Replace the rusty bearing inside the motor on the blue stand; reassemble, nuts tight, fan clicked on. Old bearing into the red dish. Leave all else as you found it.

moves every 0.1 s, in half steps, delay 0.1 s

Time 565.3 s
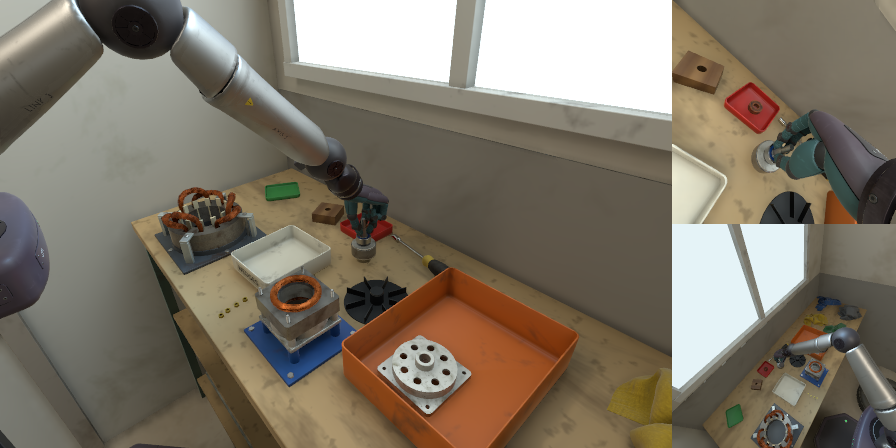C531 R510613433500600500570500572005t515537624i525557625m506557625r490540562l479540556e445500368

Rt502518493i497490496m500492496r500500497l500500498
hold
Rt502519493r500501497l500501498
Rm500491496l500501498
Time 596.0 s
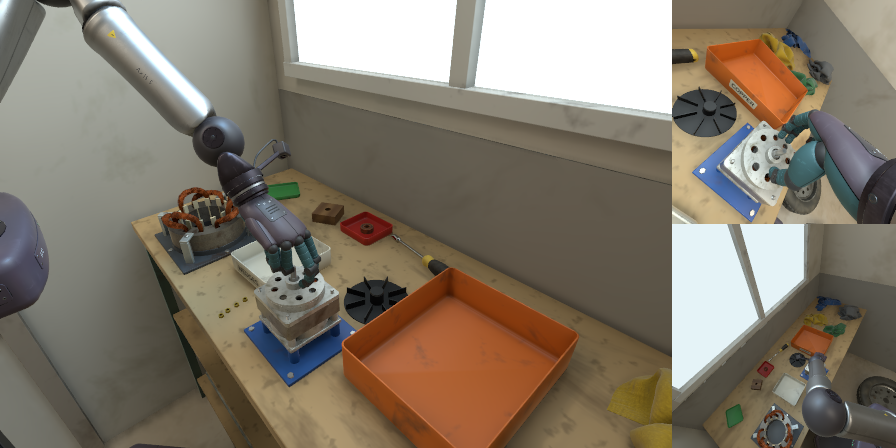C531 R478596376500600499578499437047t515516624i524577625m507577625r490540566l478539559e395485418

R499496497
hold
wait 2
Rt500499501i499502501m500499499
Rt500493501i498510502m499487493
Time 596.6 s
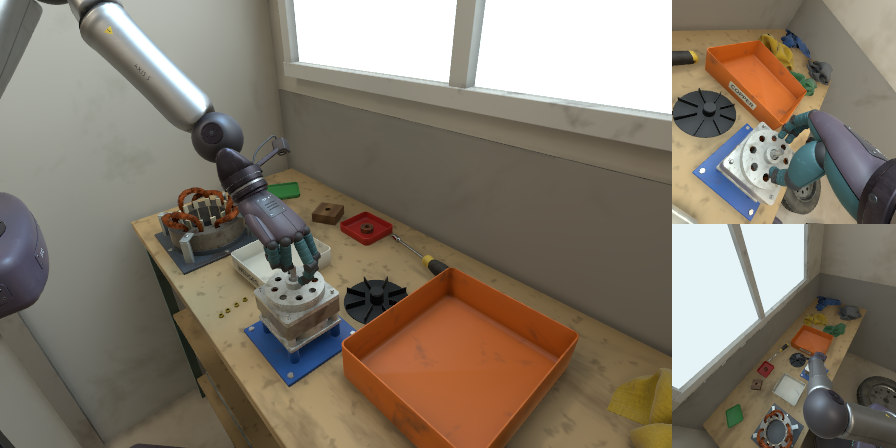C531 R478595376500600499578499437047t515516624i524577625m507577625r490540566l478539559e394484418

Rt500483501i495519501m498472476
Rt500476499i494523498m499471462
Rt500479498i493518497m502481460
Rm502495477
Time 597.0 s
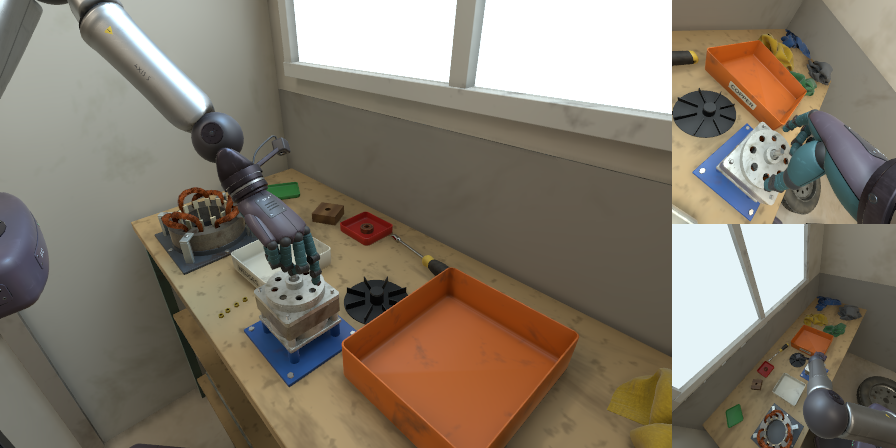C531 R478595376500600499578499437063t515496625i519599626m506547594r490540566l478539559e394484418

Rm500497490
Rm500499495
hold
Rt500502500i500499500
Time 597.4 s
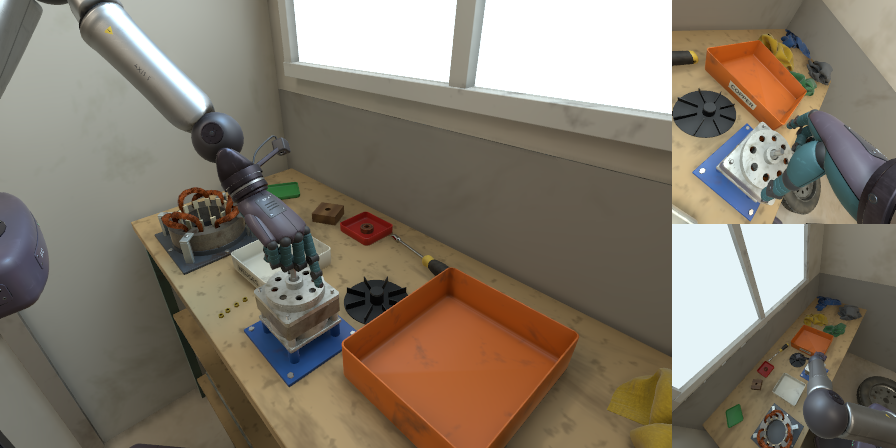C531 R478595376500600499578499437071t515488623i515605624m506543576r490540566l478539559e394484418

R498482499t500515501i500489502
R496454498t500516500i500483499
R468440507t500514496i500485496
R425444521t500511489i500487488
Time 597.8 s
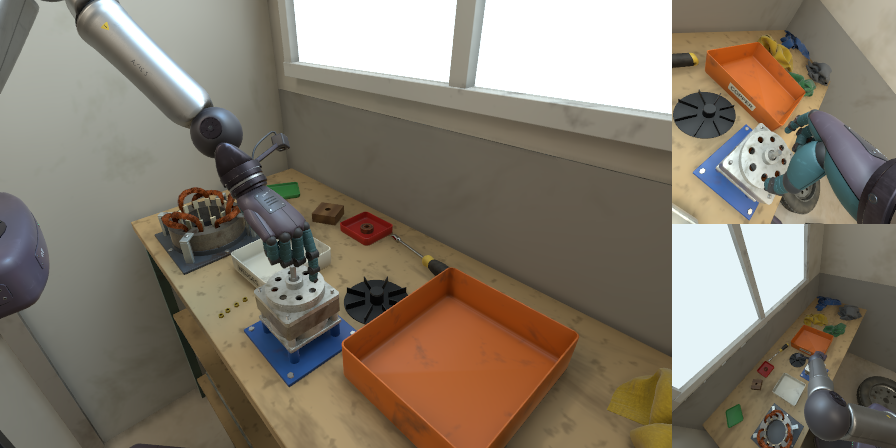C531 R478592376500600498578499437050t515502624i515591625m506544575r490540566l478539559e393483417

R379462535502502501500t501511484i501488484
R350478546t501510487i501490488
R340498548502502501500t501513492i501490494
R343514545502502501500t501510497i501491499
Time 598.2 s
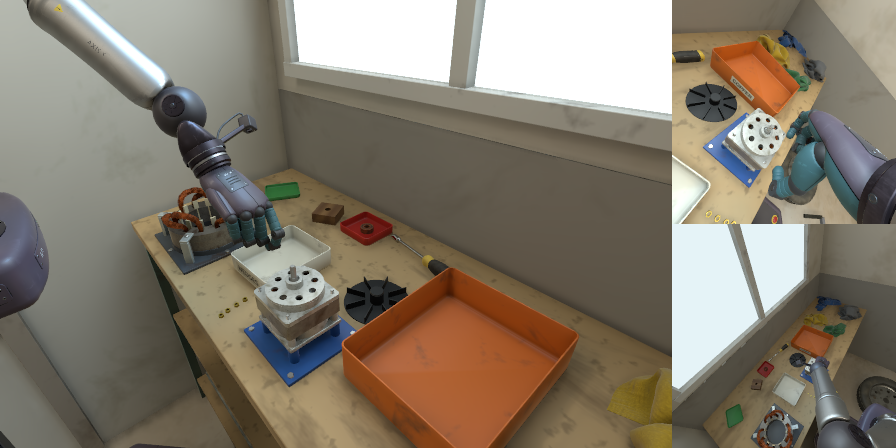C531 R461586382500600499577499437029t516516608i516576608m506544575r490540566l478539559e376478418

R363536536t501512499i501488500
R390558529i501495500
R423576520i501495500
R451586511t500503500
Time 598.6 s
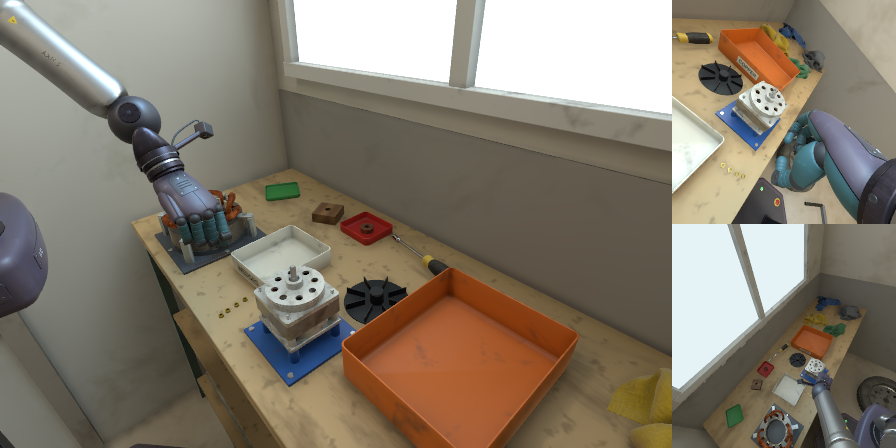C531 R442590387500600500577500436012t517528607i517565608m506543575r490540566l478539559e354481419

R473586505t499495499i500496498m500500499
R487582500t500500498i501493497m500500497r500501498l501500499
R495578498t500499499i500498499m500501500r500501500l501500500
R497576497t501506499i501496499m500500499r500500499l500500499
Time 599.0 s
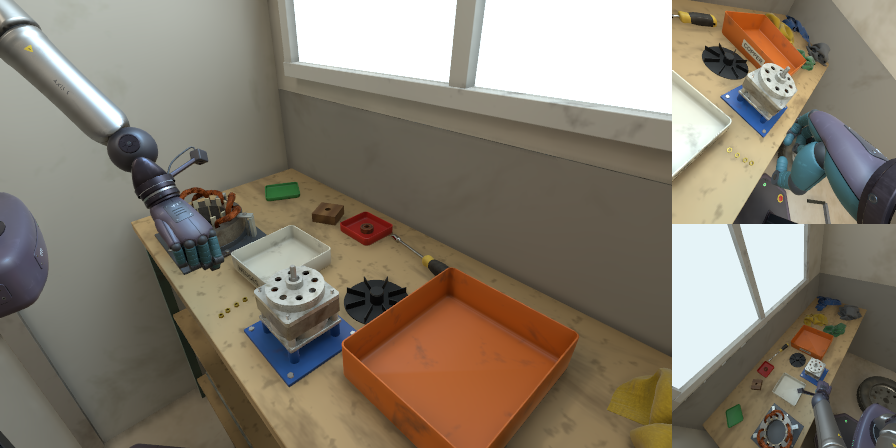C531 R436604389500600499577500436008t517528605i518560606m506543573r490540565l479539559e354488425

R499576497t500502501i499504502m500500502r500500501l500500501
R499576497
R499576497t500499501
R499576497i500501500
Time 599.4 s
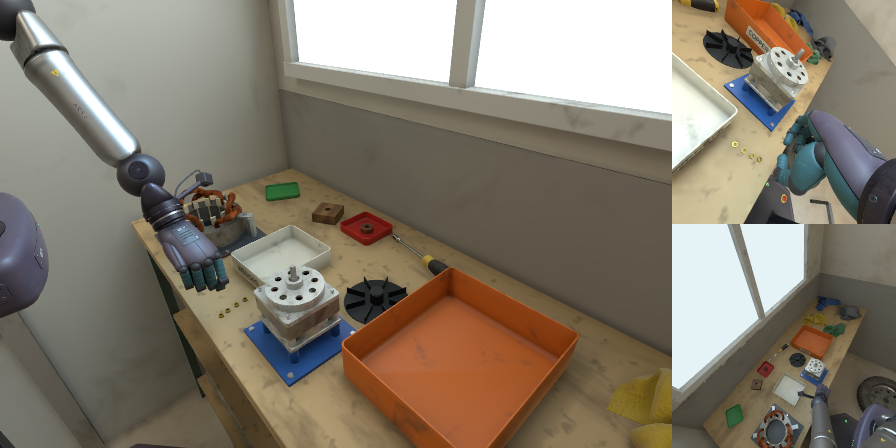C531 R436616389500600499577500436007t517531606i518563608m506543574r490541566l479539559e361496430

R499574497
R499570497
R499556497
hold
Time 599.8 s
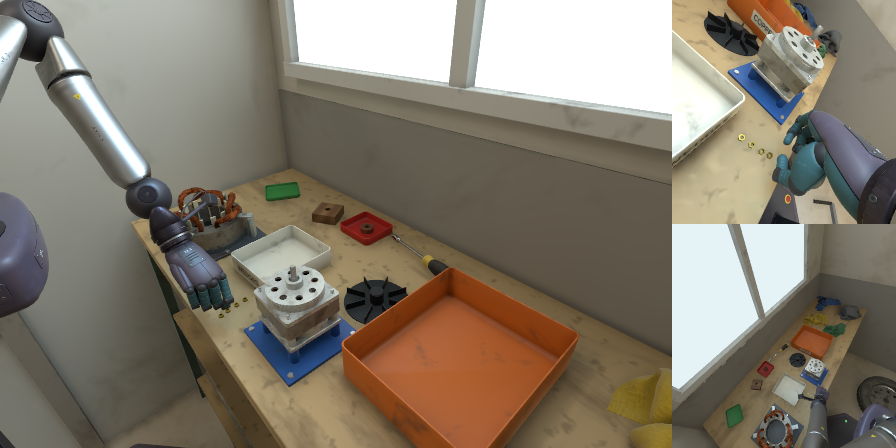C531 R436627389500600499577500436008t517531606i518563608m506543574r490541566l479539559e367505435

hold
hold
hold
R501502498
R501512498503492499500
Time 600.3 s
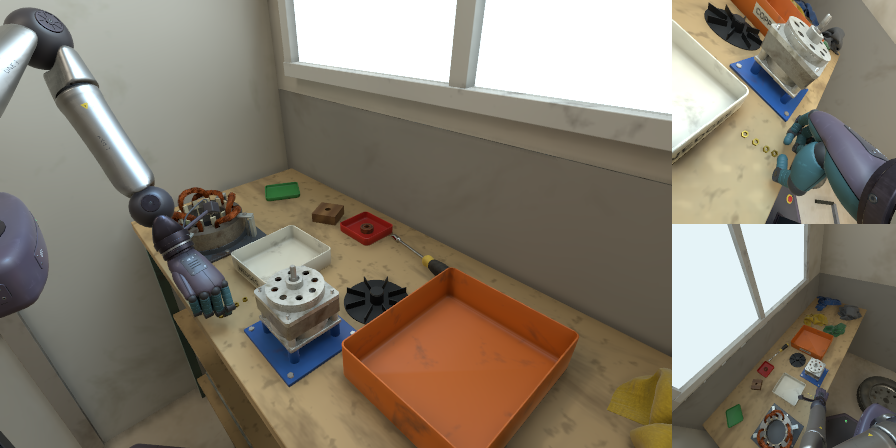C531 R435630389500600500577500436008t517531606i518563608m506543574r490541566l479539559e369509436

R500522500503486499500
R500530500503484499500
R501528498501486498500
R501520498500492500500
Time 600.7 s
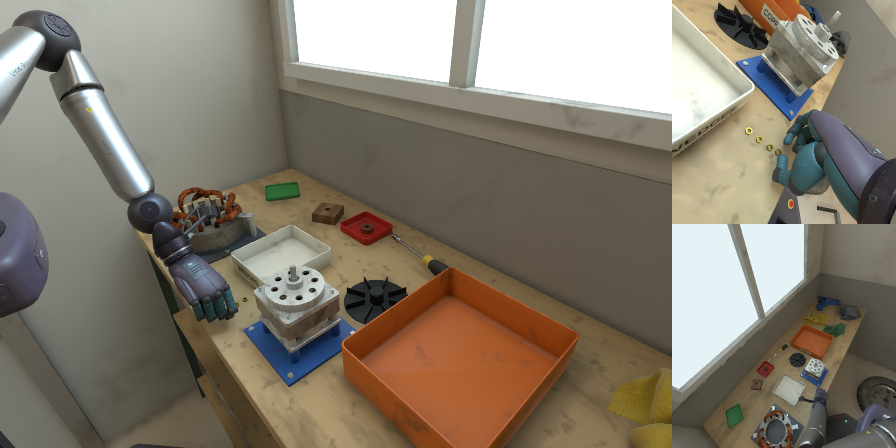C531 R436633389500600500580500440008t517531606i518563608m506543574r490541566l479539559e371510436

hold
hold
R499502497
hold
hold
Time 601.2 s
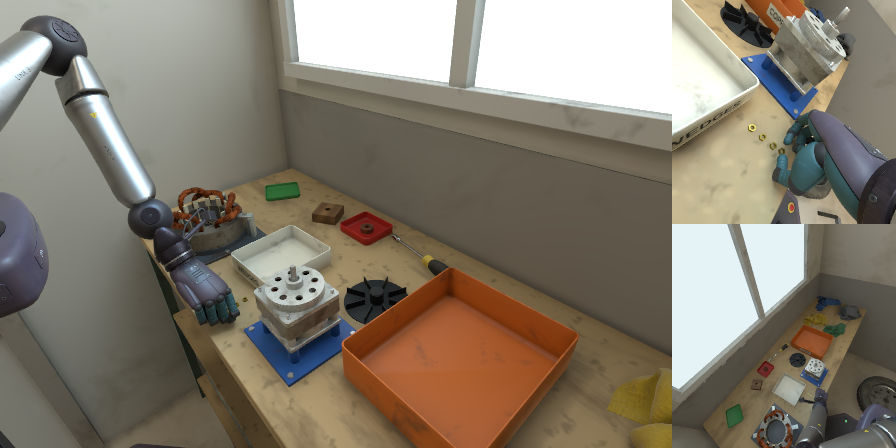C531 R436635389500600500582500443008t517531606i518563608m506543574r490541566l479539559e373512437

hold
R501500498
R501502498
hold
R501502498
R501502498
R499504497
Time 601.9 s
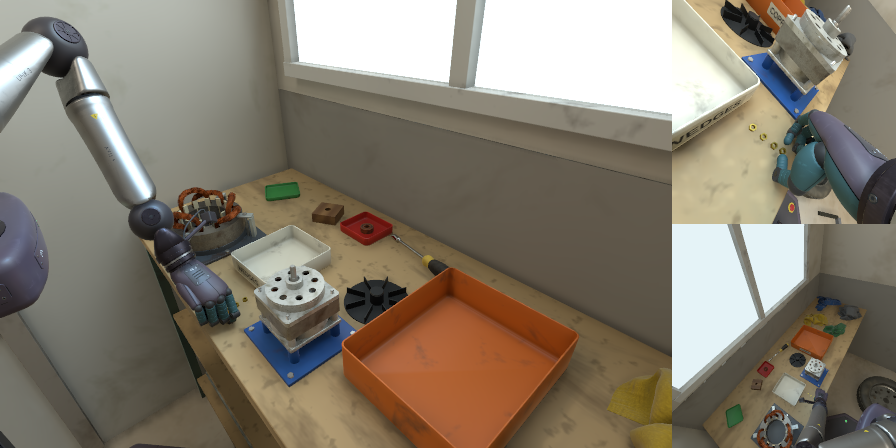C531 R436636390500600500582500443007t517531606i518563608m506543574r490541566l479539559e373513437

hold
R499504497
R499500497
hold
Ri499501501
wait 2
Ri499501501
R499500497t500505500i500496501
hold
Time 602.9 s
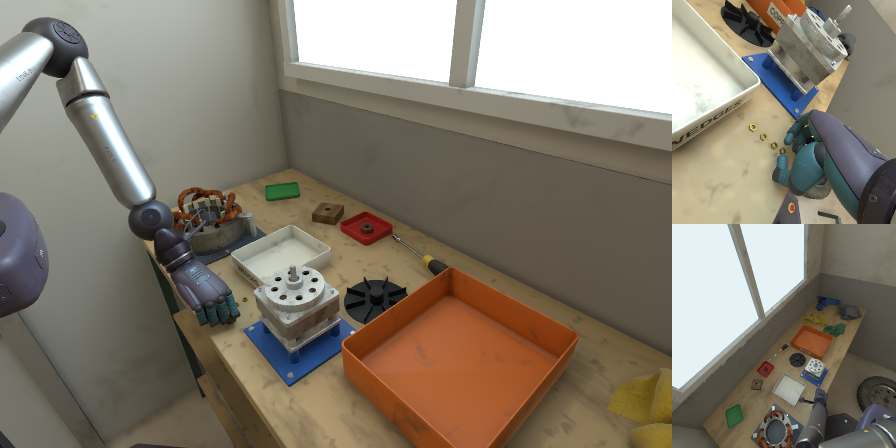C531 R436636390500600500582500443007t517531606i518563607m506543574r490541566l479539559e373513437

Ri500495500
Ri500495500
Rt500501500i500495500
Rt500499500i500495500
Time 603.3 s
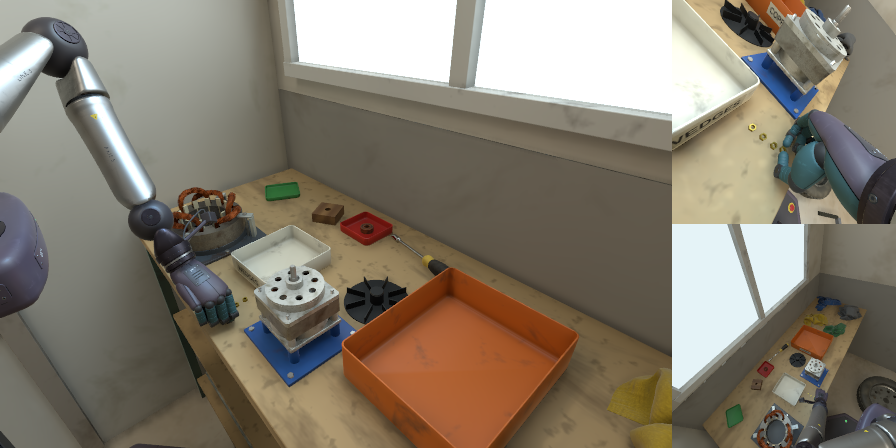C531 R436636389500600500582500443000t517536606i518558608m506543574r490541566l479539559e373513437

Rt500499499i500499499m500500499
Rt501502498i501498498m500500497r500500497l500500498
R500500500
Rt501504498i501497499m500500497l501500497
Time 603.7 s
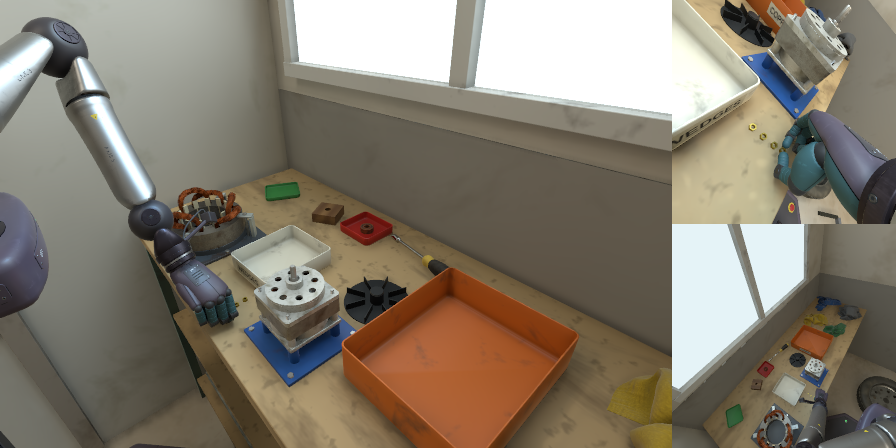C531 R436636389500600500582500443000t518535606i519556607m506543572r490541564l479539558e373513437

Rt500504499i500497499m500500497r500500497
Rm500500497l501501498
Ri500496498m500500497r500500497l500500498
Rm500500497r500500497l500500498
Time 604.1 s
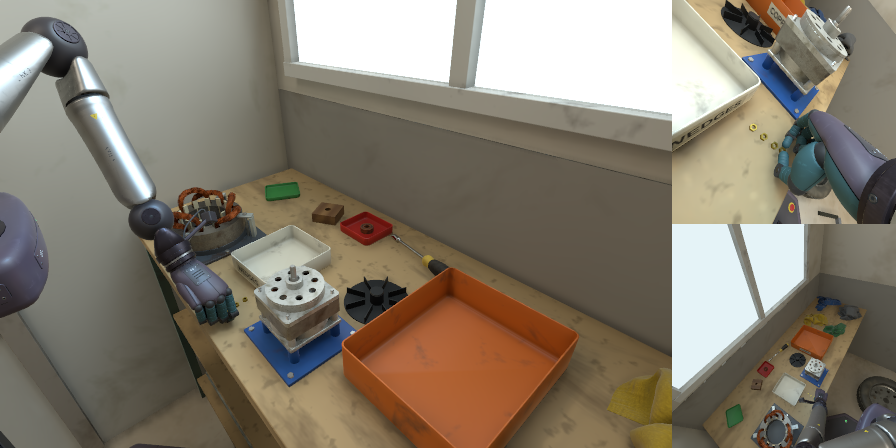C531 R436636390500600500582500443000t518536606i519556608m506543569r490541561l479540556e373513437

hold
Rm500500497r499501498l500501498
R499498497
R499494497
R499490497m500501499r500501498l500501499
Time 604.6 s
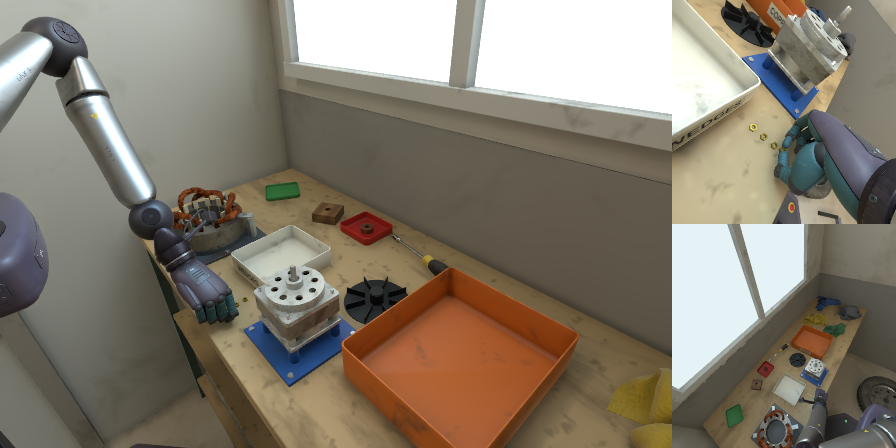C531 R436636390500600500582500443000t518536606i519556608m506544565r490541558l479541553e373513437

R499484497
R501478498
R501468498
R500448496
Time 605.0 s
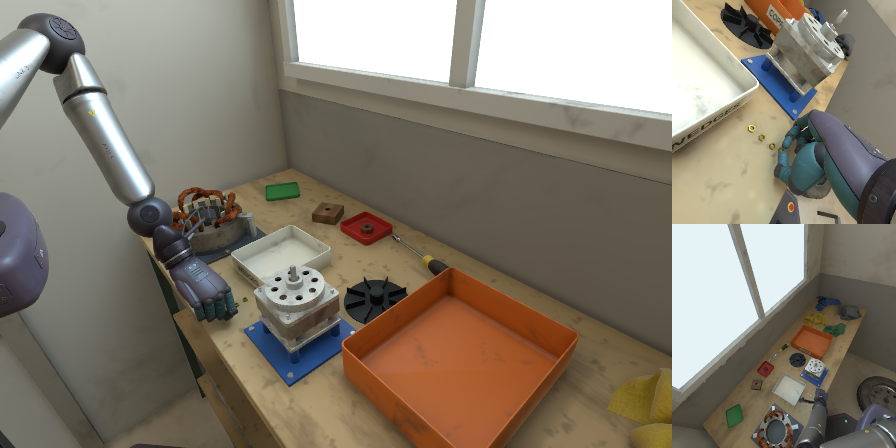C531 R436634390500600500582500443000t517535606i519556607m506544564r490542557l478541552e373511436

R500422496
R502388496500496500500
R507368494500482500500
R518368490500454500500
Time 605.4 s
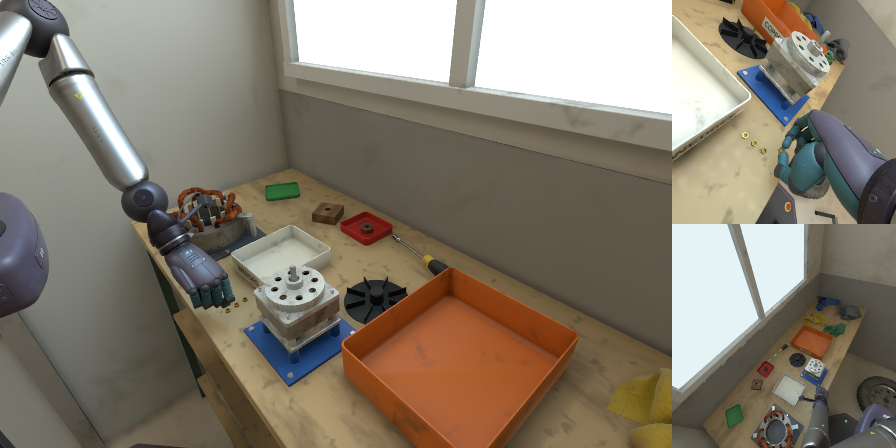C531 R436624390500600500582500443000t517535606i519556607m506544564r490542557l478541552e369502433

R530392483500424500500
R541428477500398500500e638374385
R548462476500382500500e677410383
R549482480503374499500e685446384
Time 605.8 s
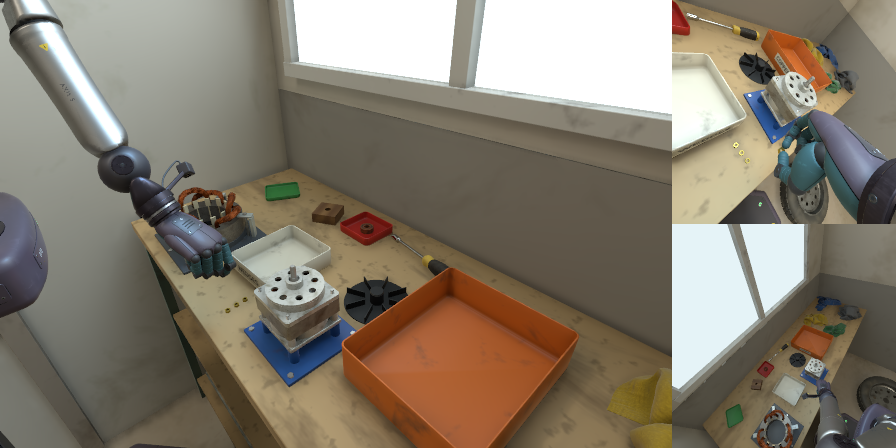C531 R439608388500600500593500464000t517535606i519556607m506544564r490542557l478541552e375480419

R547490484504372500500e675470386
R545494483504372500500
R544494480504370500500
R546496477502370501500e619516413
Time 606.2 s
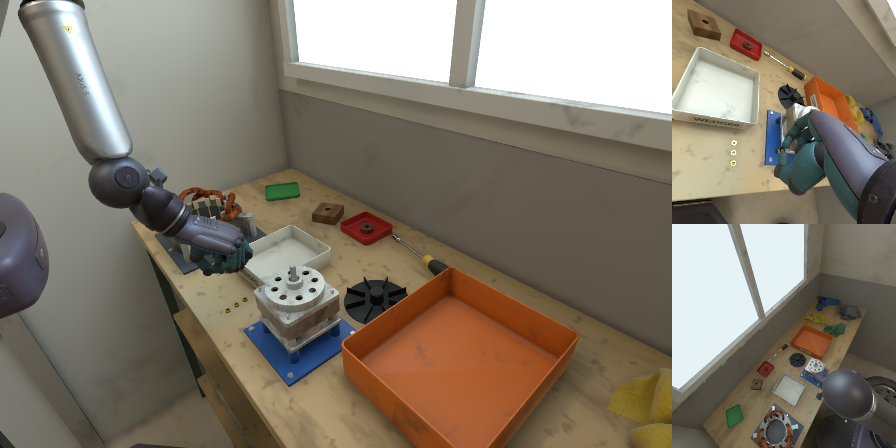C531 R448604385500600499594500534000t517535606i519556607m506544564r490542557l478541552e401473403

R545498474502370501500e601528432
R546498472501372503500e590540453
R545498470501372503500e580550468
R544498472499376502500
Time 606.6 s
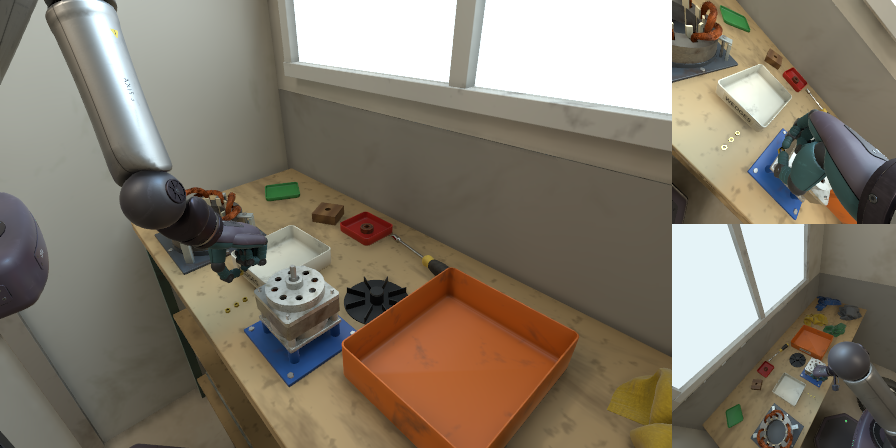C531 R455604383501600500552499585000t517535606i519556607m506544564r490542557l478541552e417476391

R537502473499388502500
R530508478499414502500
R518514484499442502500
R510512492499468502500
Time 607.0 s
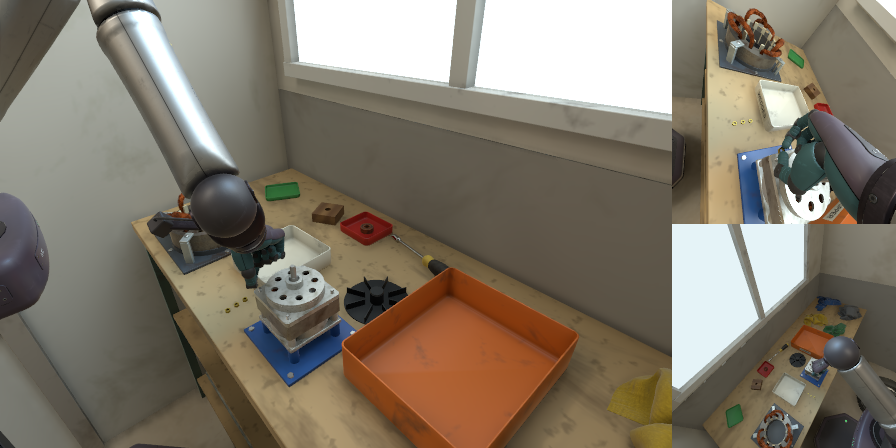C531 R461604379500600500495500600000t517535606i519556607m506544564r490542557l478541552e427484389

hold
R501502498500494500500
hold
hold
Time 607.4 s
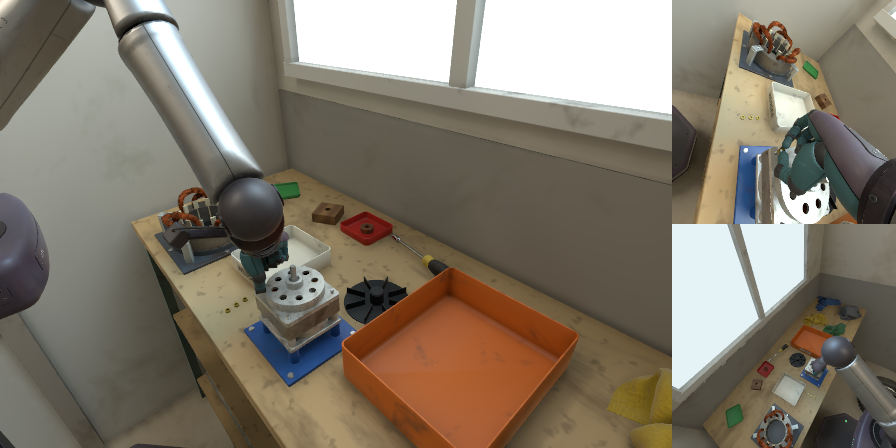C531 R463605378499600500481500598000t517535606i519556607m506544564r490542557l478541552e430487389

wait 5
R497502501
R497504501
R497508501
R498508499501500498500
